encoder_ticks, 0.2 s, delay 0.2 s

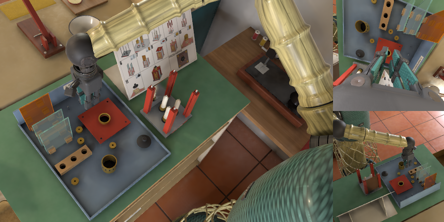R joints 121 15 54 93 -57 -65 -19, 756 52 241, -1 0 -100, 99 -17 -1, 15. Torso joints 724. Base. Camera 356 394 1056, 19 -50 -85, -79 -59 17
3424,2214,2666,3104,1394,1304,1829,15,724,0,0,2048

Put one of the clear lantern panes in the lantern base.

3382,2106,2693,2963,1418,1275,1824,15,724,0,0,2048
